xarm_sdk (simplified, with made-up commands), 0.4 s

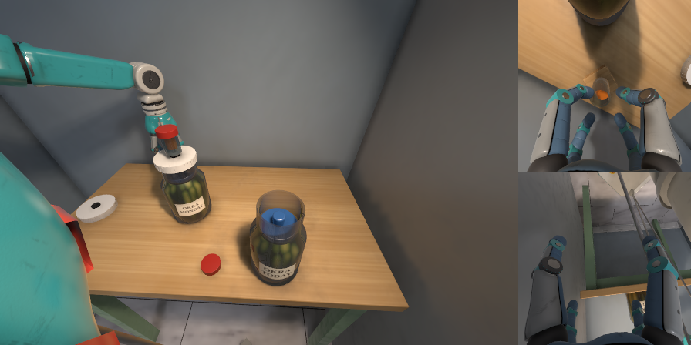R 165 -182 729, 49 52 -70, -5 81 58, 126, tips 0 -73 123, 72 0 123, 0 72 123, -72 0 123. L 343 602 879, -1 1 -100, -91 -42 0, 46, tips 0 30 124, 29 0 124, 0 -29 124, -29 0 123. Base. Head 40 38. Camera 142 56 1185, 60 51 -62, 64 -77 0
right.set_servo_cartesian([165.0, -182.5, 729.4, 140.2, 24.9, 163.9])
right.set_gripper_position(850)
right.move_thumb(0.0, -72.6, 123.2)
right.move_index(72.4, 0.0, 123.3)
right.move_middle(0.0, 72.4, 123.3)
right.move_ring(-72.4, 0.0, 123.3)
left.set_servo_cartesian([343.0, 602.2, 878.7, 179.9, 0.4, -65.5])
left.set_gripper_position(311)
left.move_thumb(0.0, 30.4, 123.7)
left.move_index(29.2, 0.0, 123.5)
left.move_middle(0.0, -29.1, 123.6)
left.move_ring(-29.0, 0.0, 123.2)
base.move(0.0, 0.0, 0.0)
head.move(40.1, 37.9)

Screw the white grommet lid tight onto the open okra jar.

left.set_servo_cartesian([261.0, 627.7, 892.3, 179.9, 0.6, -38.2])
left.set_gripper_position(753)
left.move_thumb(0.0, 62.1, 123.3)
left.move_index(62.4, 0.0, 123.0)
left.move_middle(0.0, -62.5, 123.0)
left.move_ring(-62.9, 0.0, 122.7)
